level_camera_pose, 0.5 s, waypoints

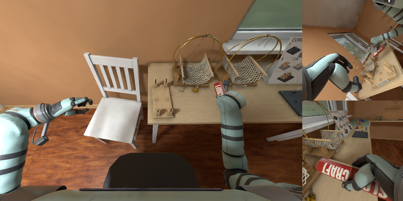R 392 483 332, -5 73 68, 98 17 -12, 39, tips 12 12 104, 17 64 105, 3 62 105. L -235 359 205, 59 70 39, -64 71 -29, 15, tips 14 -20 91, 14 -59 92, 5 -36 62. Base. Head 0 50. Camera 1358, 0 84 54, 100 0 0
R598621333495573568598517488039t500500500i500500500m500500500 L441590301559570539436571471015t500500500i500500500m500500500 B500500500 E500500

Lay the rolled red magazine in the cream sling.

R598621333495573568598517488025t501517497i500489498m500493498 L441590302559570540436571471016t500500499 B506502546
